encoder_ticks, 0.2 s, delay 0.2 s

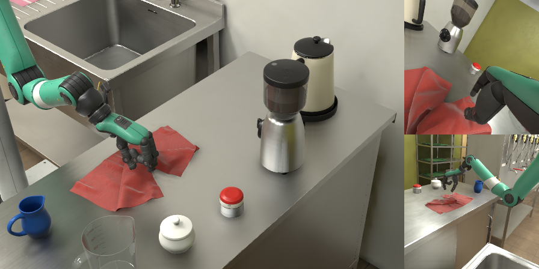R joints 8 21 99 17 -79 -22, 744 -8 976, 13 2 -99, 95 30 13, 20, tips 22 30 153, 23 86 155, 9 54 93. Camera 1729 -768 2027, -55 56 -61, 73 68 -4
2134,2292,3169,2238,1153,1792,20,22,30,153,23,86,155,9,54,93

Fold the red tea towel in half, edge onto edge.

2135,2387,2986,2249,1156,1737,20,22,30,154,23,86,155,9,55,93
